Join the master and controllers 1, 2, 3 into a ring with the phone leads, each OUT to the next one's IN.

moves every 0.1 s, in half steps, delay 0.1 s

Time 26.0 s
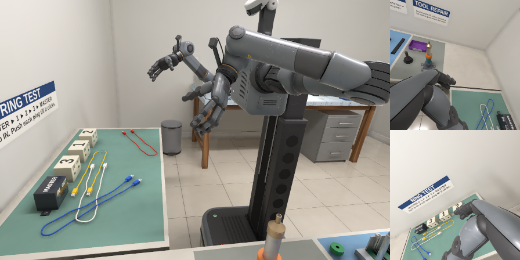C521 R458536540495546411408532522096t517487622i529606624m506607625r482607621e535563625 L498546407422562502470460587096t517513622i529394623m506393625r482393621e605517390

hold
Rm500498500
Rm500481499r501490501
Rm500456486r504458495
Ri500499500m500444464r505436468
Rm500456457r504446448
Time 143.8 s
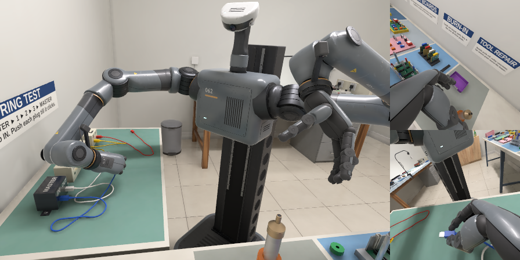C521 R431607438476558578597523513002t517531624i524556625m506544568r487542561e425540471 L556545346441562449420460545096t517513622i529394623m506393625r482393621e644536399

R478500515501462502500
R476498515501462502500
R476502515500462500500
R476504515500462500500
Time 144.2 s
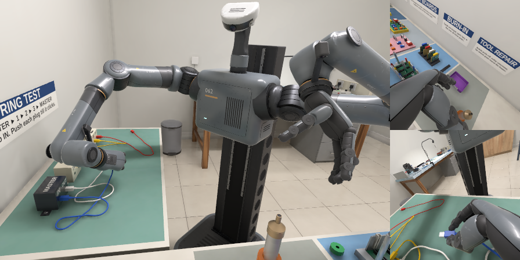C521 R425607441454557568589523540002t517531624i524556625m506544568r487542561e426533468 L556546346441562449420460545096t517513622i529394623m506393625r482393621e644536399

R476502515500462500500
R476504515500462500500
R476506515500462500500
R476508515500462500500
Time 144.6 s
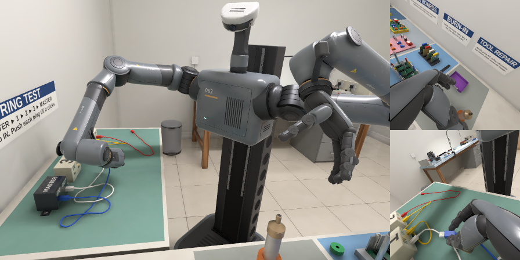C521 R419608444437558552573523564002t517531624i524556625m506544568r487542561e426529469 L556546346441562449420460545096t517513622i529394623m506393625r482393621e644536399

R476508515499462496500
R476506515496464491500
R476508515497466486500
R475508514498466484500
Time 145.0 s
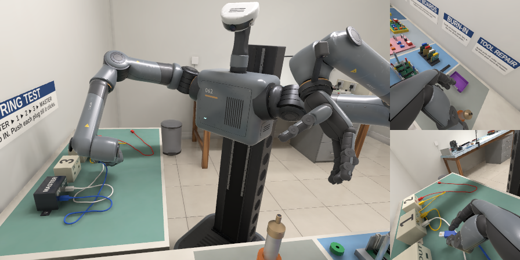C521 R413610446428562531553521582002t517531624i524556625m506544568r487542561e425525473 L556546346441562449420460545096t517513622i529394623m506393625r482393621e644536399

R474508512497468482500
R476510511497468480500
R476514511499466481500
R476514509500466483500
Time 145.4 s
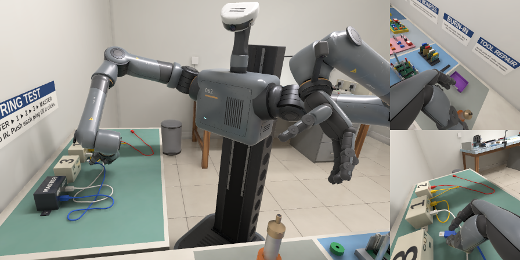C521 R408613448432572512534517593002t517531624i524556625m506544568r487542561e424522481 L556546346441562449420460545096t517513622i529394623m506393625r482393621e644536399

R481514507502470489500
R484514504502474493500
R485514501500482496500
R490512502500492500500
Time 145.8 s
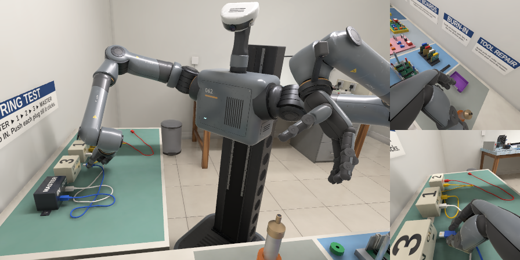C521 R404616449437578498514514598002t517531624i524556625m506544568r487542561e423521486 L556546346441562449420460545096t517513622i529394623m506393625r482393621e644536399

R494508502500498500500
hold
R500500500
hold
R500500500
R497498499497498499500
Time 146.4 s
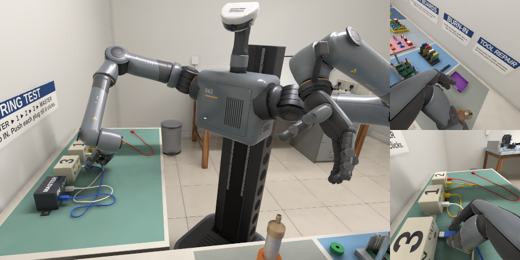C521 R403618449437578497512514598002t517531624i524556625m506544568r487542561e423521486 L556546346441562449420460545096t517513622i529394623m506393625r482393621e644536399

R496498500495496498500
R494496500495496498500
R493496498497498497500
R493496498497498499500
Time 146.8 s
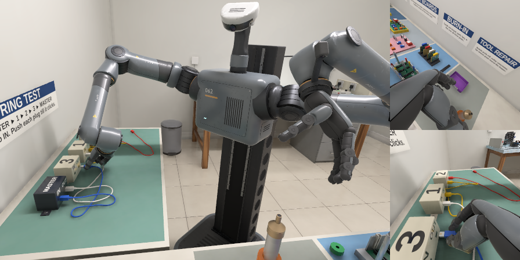C521 R402618449438578493511517598002t517531624i524556625m506544568r487542561e422520488 L556546346441562449420460545096t517513622i529394623m506393625r482393621e644536399

R493498498
R493500498
R491500499
R491500499
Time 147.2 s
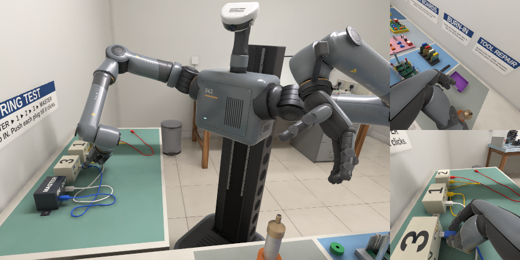C521 R400617448439579492510518598002t517531624i524556625m506544568r487542561e422520489 L556546346441562449420460545096t517513622i529394623m506393625r482393621e644536399

R493500498
hold
R496500500t502508498i499493497
Ri499492497m500500499r500500499
